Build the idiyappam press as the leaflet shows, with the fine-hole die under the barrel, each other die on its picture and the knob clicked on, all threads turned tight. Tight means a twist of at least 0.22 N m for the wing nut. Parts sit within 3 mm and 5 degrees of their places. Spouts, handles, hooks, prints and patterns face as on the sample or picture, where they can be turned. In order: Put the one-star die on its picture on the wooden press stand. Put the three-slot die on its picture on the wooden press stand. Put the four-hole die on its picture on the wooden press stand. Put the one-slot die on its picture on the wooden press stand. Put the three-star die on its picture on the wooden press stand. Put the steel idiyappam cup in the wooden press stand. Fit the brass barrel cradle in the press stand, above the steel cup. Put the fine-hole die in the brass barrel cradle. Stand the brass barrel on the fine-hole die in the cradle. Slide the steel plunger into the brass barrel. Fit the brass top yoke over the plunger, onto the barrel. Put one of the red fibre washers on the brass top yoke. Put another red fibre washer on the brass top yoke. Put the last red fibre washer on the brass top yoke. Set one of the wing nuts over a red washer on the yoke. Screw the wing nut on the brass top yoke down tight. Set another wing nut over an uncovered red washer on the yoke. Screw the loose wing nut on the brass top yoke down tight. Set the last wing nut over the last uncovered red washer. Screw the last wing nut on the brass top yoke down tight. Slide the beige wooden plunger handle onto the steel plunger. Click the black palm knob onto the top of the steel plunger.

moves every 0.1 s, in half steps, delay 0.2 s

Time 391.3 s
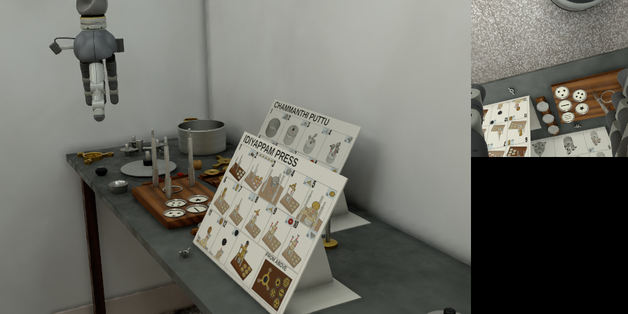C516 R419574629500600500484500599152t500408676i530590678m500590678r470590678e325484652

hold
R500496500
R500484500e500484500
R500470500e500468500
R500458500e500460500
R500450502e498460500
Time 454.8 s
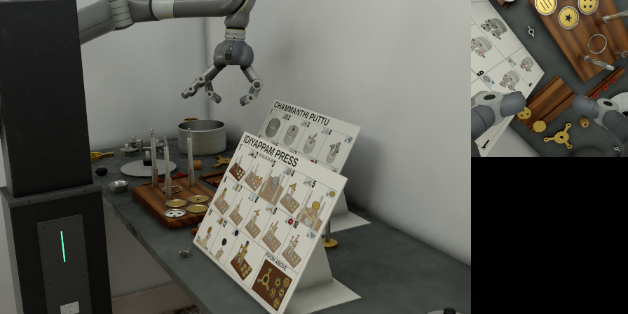C516 R498588710491599491402493520053t500461661i530625657m500537663r470624657e411528748

R559492607496496496500e529526486
R555516603497496494500e536532484
R547546585497496494500
R535572565498496496500
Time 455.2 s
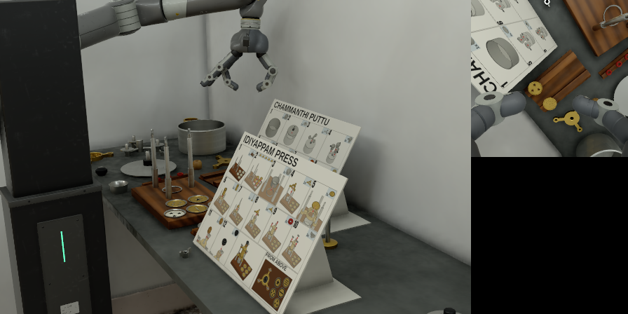C516 R512588736494599484402497518053t500461661i530625657m500537663r470624657e418534745

R526600546
R520618532501498496500
R515626519e503578497
R509626511e503576494
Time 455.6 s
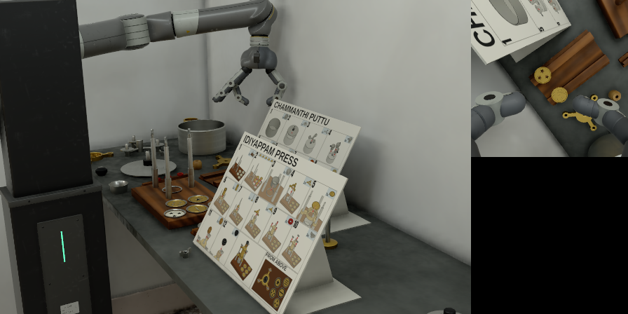C516 R517607745495598483401498516053t500461661i530625657m500537663r470624657e422547743

R506624503e503572491
R503616500501500499500e500566489
R501588499
R501560496
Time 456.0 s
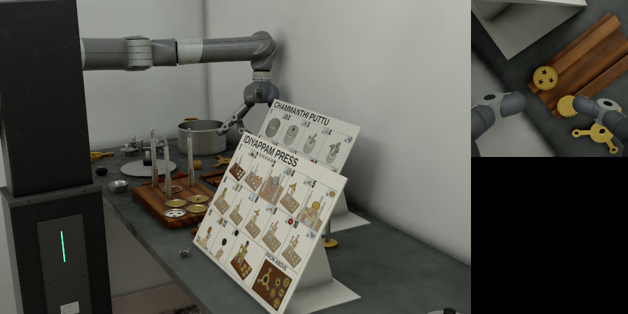C516 R518636748496598482401499516053t500461661i530625657m500537663r470624657e424562740

R501528496
R501508496
R501500499
hold
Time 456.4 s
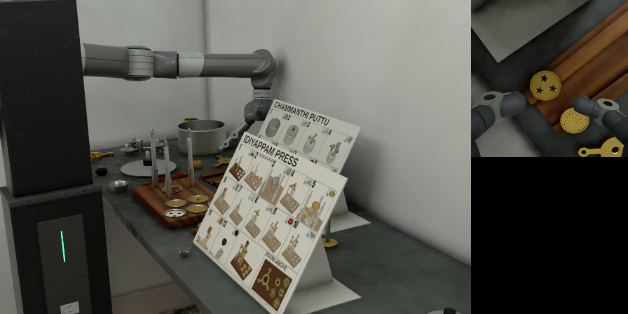C516 R518641747496598483401499516053t500461661i530625657m500537663r470624657e424566739

R499496499
R493474496
R486446495
R477414490
R471392487e469452531
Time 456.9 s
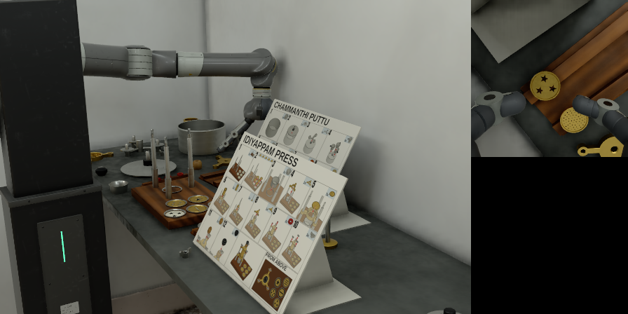C516 R517638746496599483401499516053t500461661i530625657m500537663r470624657e421563742

R468380484
R468378484
R474378487
R484386491
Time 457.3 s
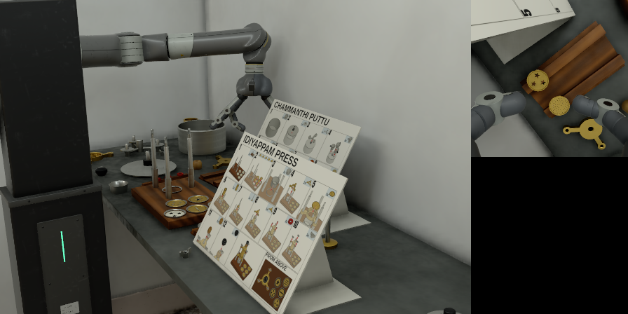C516 R511614744497599484401500516053t500461661i530625657m500537663r470624657e414550749

R493410496
R499440499
R501470499
R501490499
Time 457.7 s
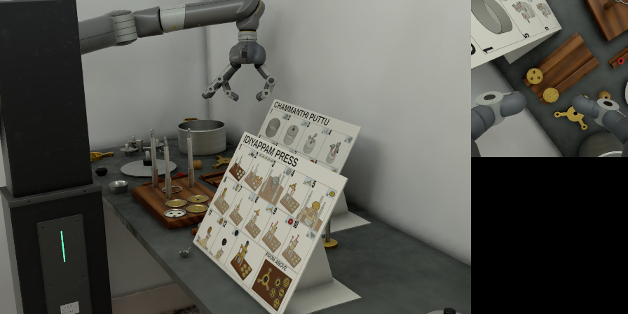C516 R508591742497599484401500516053t500461661i530625657m500537663r470624657e412537749

hold
hold
B504500499
B517500496
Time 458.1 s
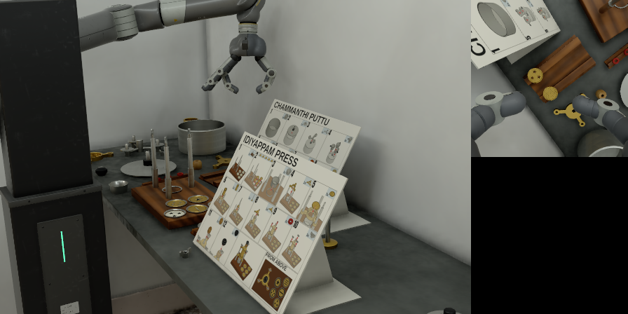C516 R508590742496599483401499516053t500461661i530625657m500537663r470624657e413536749

B532500492
B543500488
B546499487
B541499489
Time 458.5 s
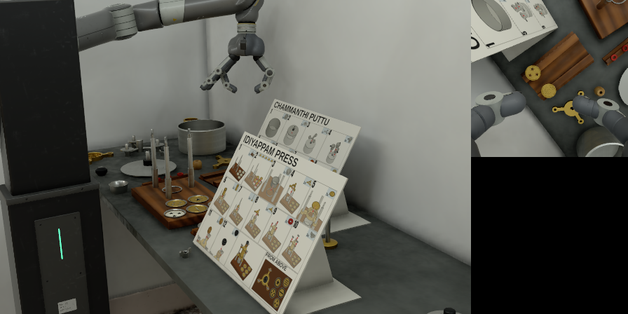C516 R505590748496599483402499518053t500461661i530625657m500537663r470624657e409536758

B528500494
hold
hold
hold
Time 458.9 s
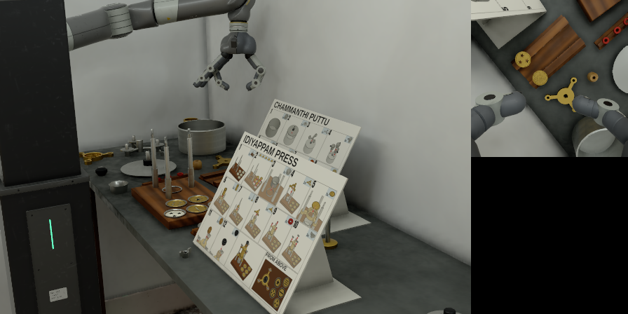C516 R500590759496598483402499520053t500461661i530625657m500537663r470624657e405536769

hold
hold
hold
hold
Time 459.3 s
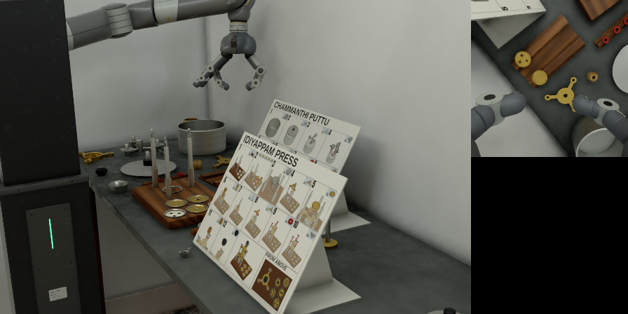C516 R500590758496598483402499520053t500461661i530625657m500537663r470624657e405536768

hold
R500504500
R500524500
R501548498500498500500
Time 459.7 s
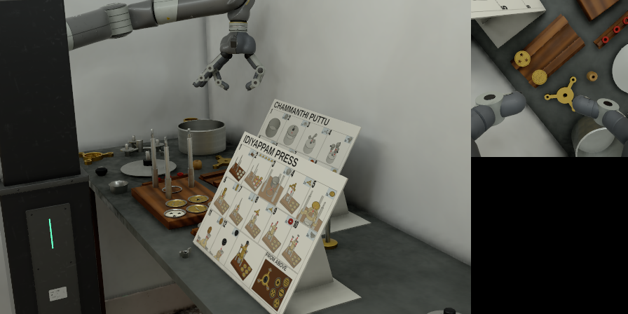C516 R500590758496599483402499520053t500461661i530625657m500537663r470624657e406536768

R505570497500494500500
R514586493497488500500
R528592482496476499500
R539596476496464499500e516560487
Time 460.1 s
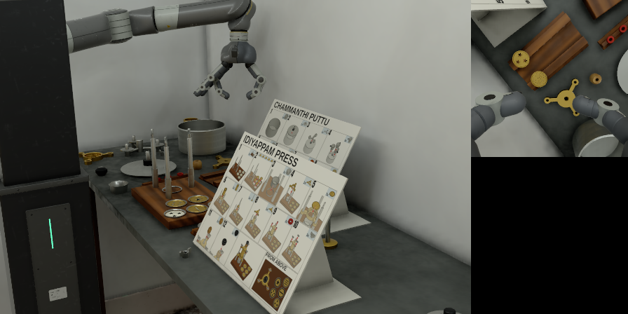C516 R502605757496598482401499516053t500461661i530625657m500537663r470624657e406545769

R546598471494458498500e523562483
R547602472494456498500e522556480
R545594475495458496500e516552482
R539582476495464496500e513546482
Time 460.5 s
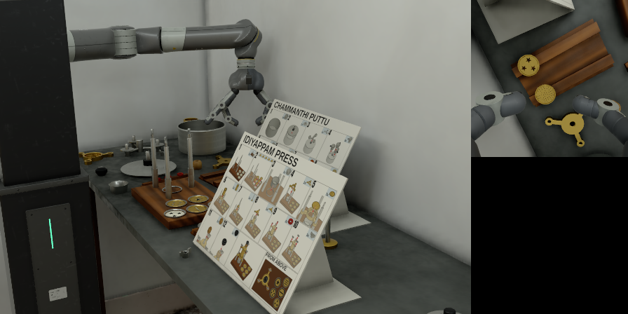C516 R510624752501597478401499490053t500461661i530625657m500537663r470624657e411557764

R528558482497474497500e507534485
R519538490500482497500
R511518493500490497500
R503504497
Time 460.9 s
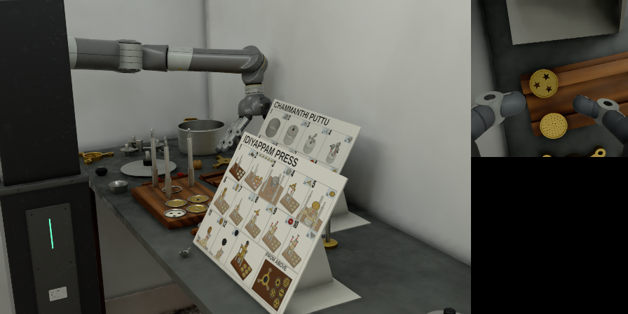C516 R518641747508597476406499465053t500461661i530625657m500537663r470624657e414565761

hold
hold
hold
R500520500494500498500
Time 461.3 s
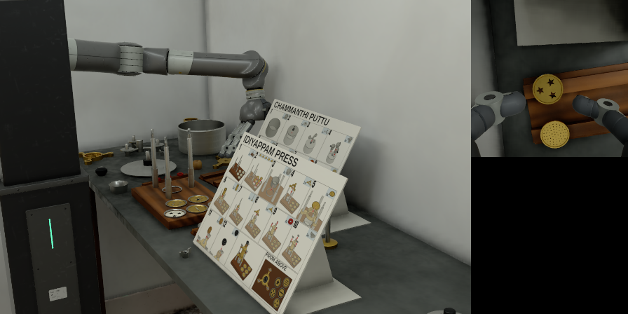C516 R519641747509597476407500464053t500461661i530625657m500537663r470624657e414565761

R500542500490500494500
R499552502488500495500
R499550502491500495500
R500540497
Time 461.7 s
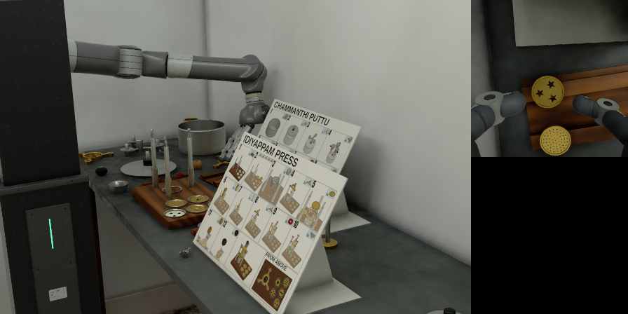C516 R519647747511595471407500464053t500461661i530625657m500537663r470624657e413571760

R500526500
R500510500500500500500
hold
R500508500t500500501m500499501
